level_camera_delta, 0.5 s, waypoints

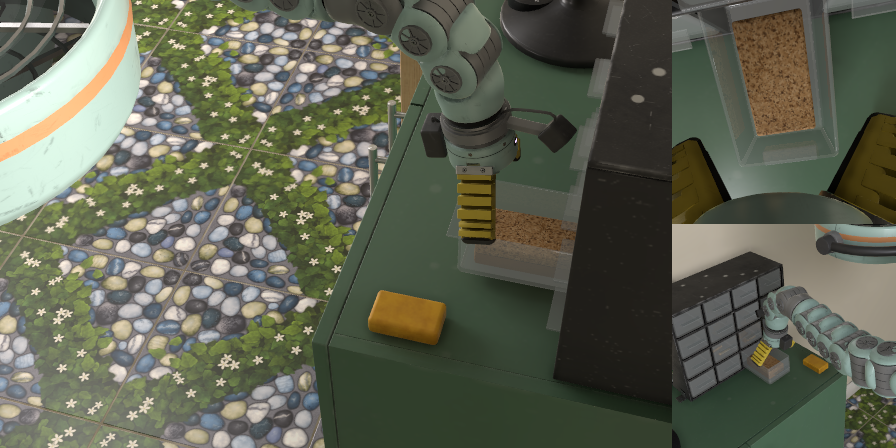R 121 785 770, 20 98 -6, -31 0 -95, 87. Camera 1672, -4 73 69, 100 6 0

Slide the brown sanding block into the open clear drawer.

R471452507498501491500
